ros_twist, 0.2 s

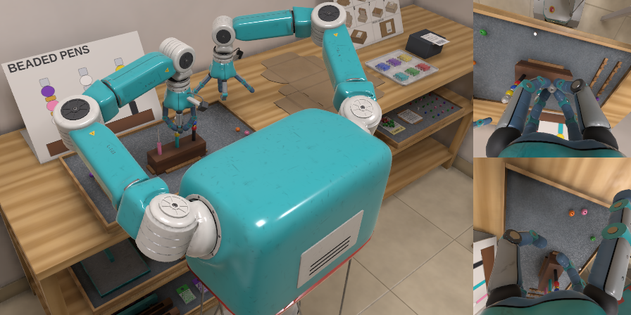R 511 -228 148, -1 0 -100, -86 50 0, 24, tips 0 -19 111, 96 0 109, 0 18 111, -94 0 110. L 414 -3 183, -1 -1 -100, -81 59 0, 11, tips 0 12 123, 12 0 124, 0 -13 124, -13 0 123. Base. Camera -418 564 930, 56 -52 -65, -65 -76 6

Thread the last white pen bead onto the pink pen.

right_twist: {linear: {x: 0.000, y: 0.000, z: 0.000}, angular: {x: 0.00, y: 0.00, z: 0.00}}
right_gripper: {position: 0.024}
right_thumb: {thumb_x: 0.000, thumb_y: 0.000, thumb_z: 0.000}
right_index: {index_x: 0.000, index_y: 0.000, index_z: 0.000}
right_middle: {middle_x: 0.000, middle_y: 0.000, middle_z: 0.000}
right_ring: {ring_x: 0.000, ring_y: 0.000, ring_z: 0.000}
left_twist: {linear: {x: 0.147, y: 0.093, z: 0.098}, angular: {x: 0.00, y: 0.00, z: 0.12}}
left_gripper: {position: 0.000}
left_thumb: {thumb_x: 0.000, thumb_y: 0.000, thumb_z: 0.000}
left_index: {index_x: 0.000, index_y: 0.000, index_z: 0.000}
left_middle: {middle_x: 0.000, middle_y: 0.000, middle_z: 0.000}
left_ring: {ring_x: 0.000, ring_y: 0.000, ring_z: 0.000}
cmd_vel: {linear: {x: 0.000, y: 0.000}, angular: {z: 0.00}}
